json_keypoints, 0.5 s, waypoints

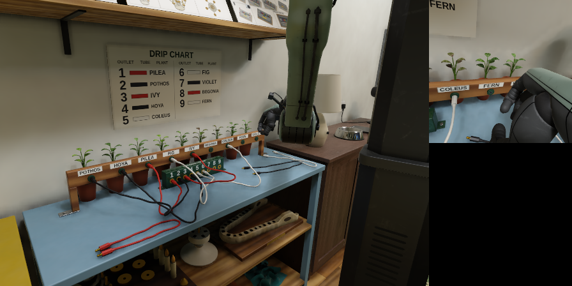R 418 -519 962, 32 25 -91, 66 -75 2, 11, tips 22 35 129, 24 77 130, 8 52 89, -13 48 80. Base. Camera -109 573 1263, 56 -78 -28, -81 -59 1
{"arm": {"points": [380.2, -549.2, 1071.7, 408.2, -507.7, 961.5, 428.4, -530.7, 962.3], "thumb": [22.0, 35.2, 128.7], "index": [23.7, 77.4, 130.2], "middle": [7.5, 52.4, 89.1], "ring": [-13.1, 48.2, 80.1]}, "base": [0.0, 0.0, 0.000]}

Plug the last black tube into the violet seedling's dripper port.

{"arm": {"points": [388.6, -556.0, 957.7, 418.2, -514.4, 847.9, 437.5, -538.4, 848.4], "thumb": [21.5, 34.7, 128.6], "index": [23.7, 77.0, 130.1], "middle": [7.5, 52.5, 89.3], "ring": [-13.1, 48.2, 80.2]}}
